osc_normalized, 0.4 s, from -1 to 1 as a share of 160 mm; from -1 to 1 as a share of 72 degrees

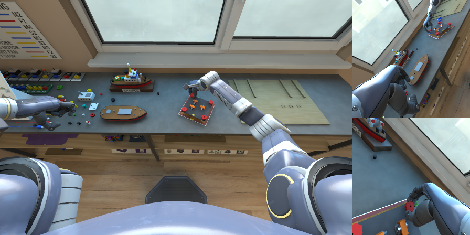R 645 -104 49, 0 1 -100, 96 27 0, 21, tips 13 29 124, 24 64 125, 6 66 125, -10 43 56, -22 42 51. L 344 421 232, 0 -1 -100, -88 48 0, 21, tips 17 -22 107, 17 -72 108, 6 -43 74, -10 -40 66, -21 -39 60. Base. Head 0 57. Camera 102 1 633, 54 0 -84, 0 -100 0

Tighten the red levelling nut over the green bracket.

[0.000, 0.000, 0.000, -0.006, 0.000, -0.014, 0.86, 0.002, -0.018, 0.008, -0.002, 0.015, 0.006, -0.003, 0.007, 0.002, 0.000, 0.000, 0.000, 0.000, 0.000, 0.000, 0.000, 0.000, 0.000, 0.000, 0.000, 0.000, 0.57, 0.000, 0.000, 0.000, 0.000, 0.000, 0.000, 0.000, 0.000, 0.000, 0.000, 0.000, 0.000, 0.000, 0.000, 0.000, 0.000, 0.000, 0.000, 0.000, 0.000]
